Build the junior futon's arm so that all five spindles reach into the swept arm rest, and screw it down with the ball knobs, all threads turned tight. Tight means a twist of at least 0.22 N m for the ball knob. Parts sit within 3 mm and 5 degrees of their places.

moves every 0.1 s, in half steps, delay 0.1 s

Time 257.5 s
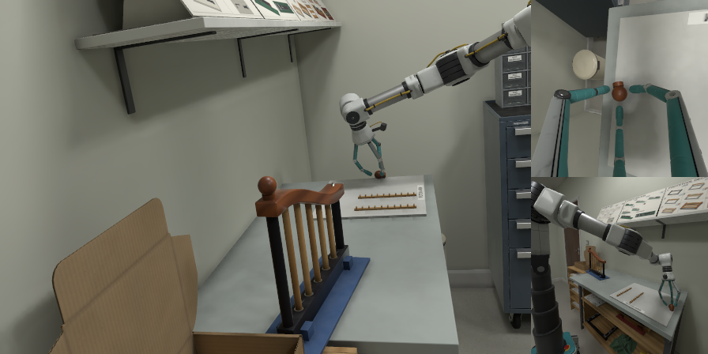C515 R590632709530593522438537431044t500472700i524514699m476514700e647539650

R508510501
hold
R504500498
hold
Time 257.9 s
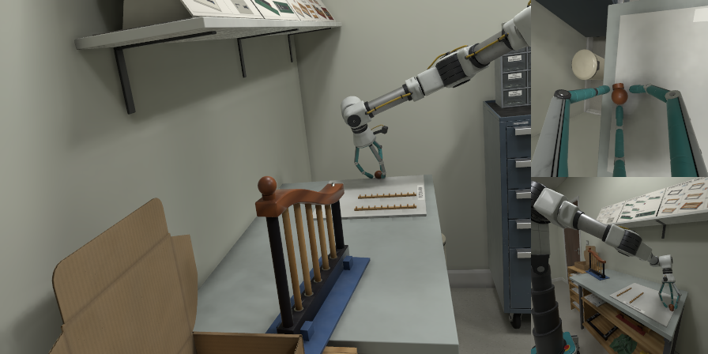C515 R591634709530593522438537431044t500472700i524514699m476514700e647540649

Rt500503500i498499500m503498500
Rt500505500i496498500m505497500
Rt500505500i496498500
Rt500505500i496498500m505497500
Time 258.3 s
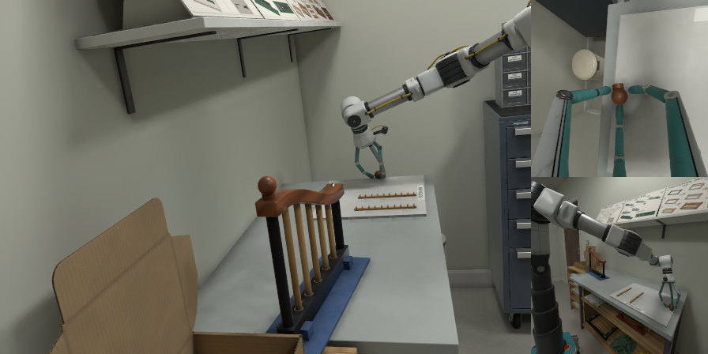C515 R591634709530593523438537431036t500476700i522513699m479512700e647540649

Rt500505500i496497500m505497500
Rt500505500m505497500
Rt500502499i499499499m502499499
Rt500506498i493496498m507496497
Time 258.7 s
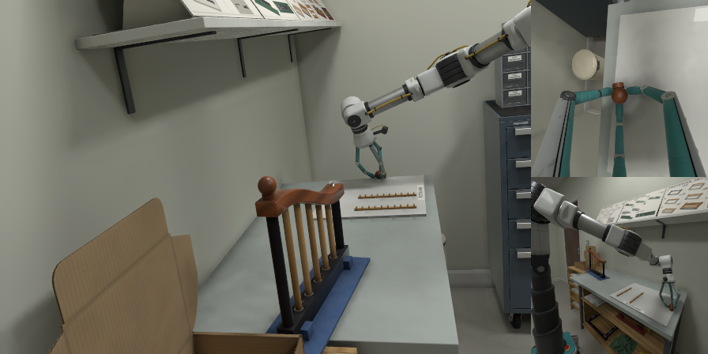C515 R591634709530593523438537431029t500480700i519511700m482510700e647540649

Rt500510497i488493496m513493495
Rt500511497i486492496m515491495
hold
hold
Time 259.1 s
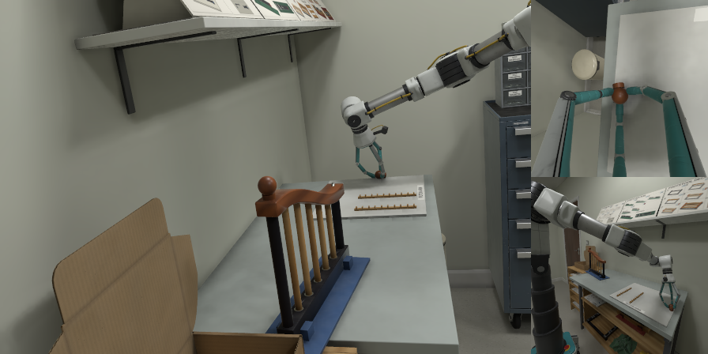C515 R591634709530593523438537431027t500481699i518511699m483510699e647540649

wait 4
R501492496
R501490496
R501484496
R503480496502502502500
R503476496505506509500
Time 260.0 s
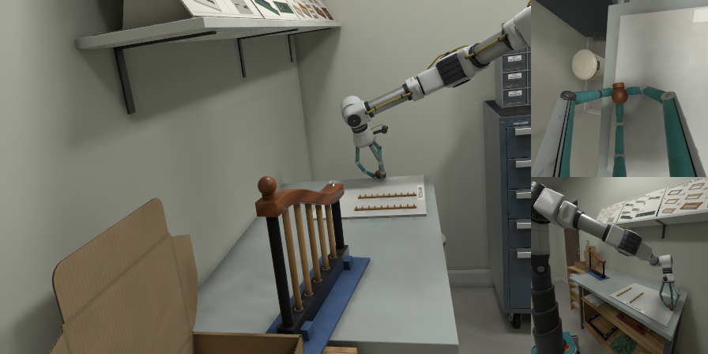C515 R591634709530593523438537431027t500481699i518511699m483510699e648540649

R507476493508510517500i486493495e554486529
R509480489512516531500
R512484484517522540500
R512490482520528550500
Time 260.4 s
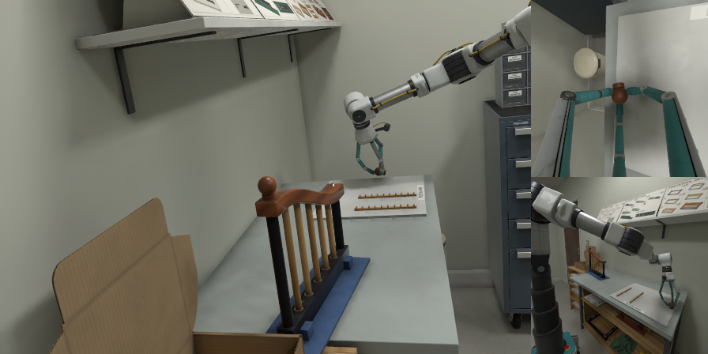C515 R591631709524594525432535435027t500481699i518511699m483510699e655538654

R511492478523532556500
R511494476524534561500
R511494476524534563500
R511496474524534563500
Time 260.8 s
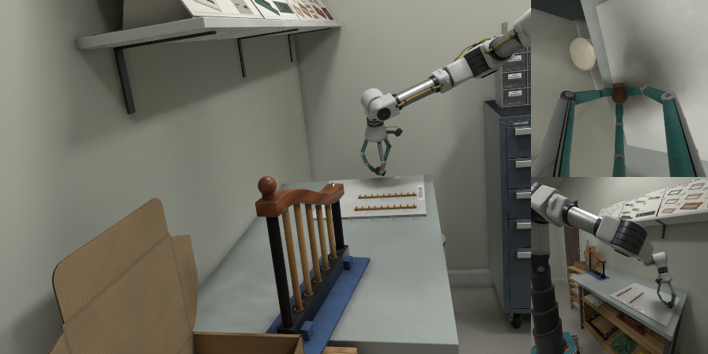C515 R591630707502594535415520451026t500481699i518511699m483509699e676537659

R511498474524534563500
R509500473524534561500
R507502473526534561500
R505502473526534561500
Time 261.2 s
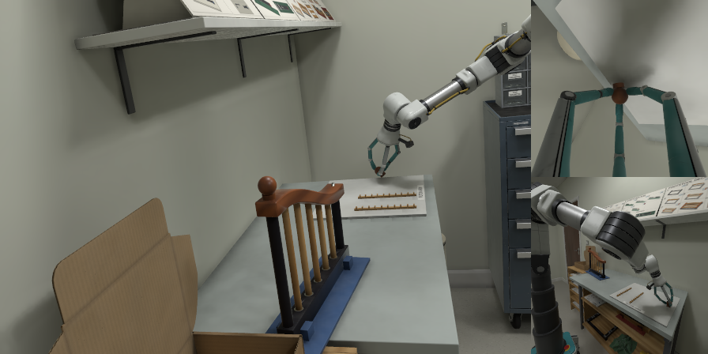C515 R592629705480585549405495470026t500481699i518511699m483509699e692537660

R505504475526532561500
R503504475526532561500e527542478
R503506475524530559500
R501510478521526552500
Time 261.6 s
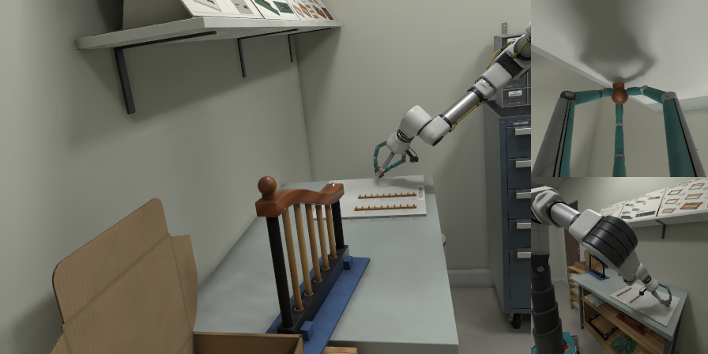C515 R591629703465568565407467484026t500481699i518511699m483509699e699542657

R500516482517520542500
R500520488511514527500
R501522494
R499516496
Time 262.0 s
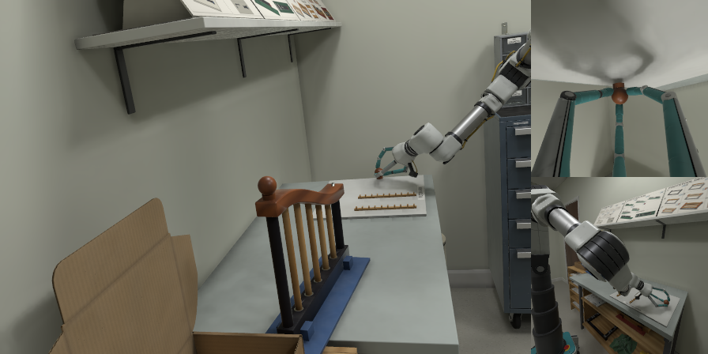C515 R591631701459552575416446492026t500481699i518511699m483509699e699550653

R502510498t500508497i490495497m511494496
Rt500503499i497498499m504498499
R502500498t500499500i501500500m499500500
Rt500499500i501500500m499500500
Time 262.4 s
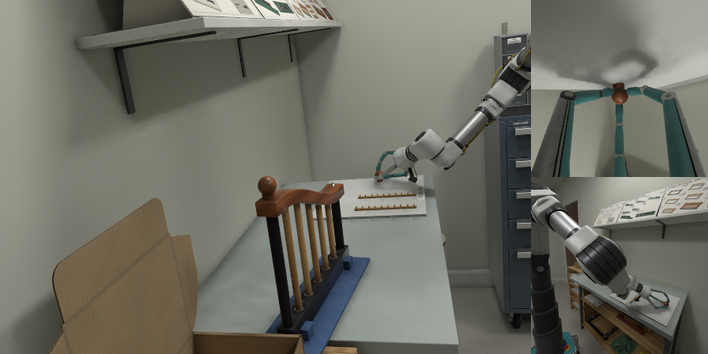C515 R591633701459550577417444492027t500481699i518511699m483510700e699552652

Rt500498500i501501500m499501500
Rt500497500i502501500m498501500
Rt500494500i505503500m495503500
Rt500494500i505502500m495503499
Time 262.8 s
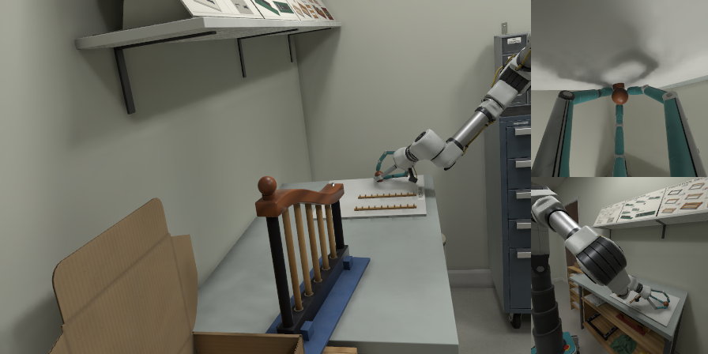C515 R591633701459550577417444492032t500478699i520512699m480511700e699552652

Ri503501500
Rm499501500
Rt500499500
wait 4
R500496500
hold
hold
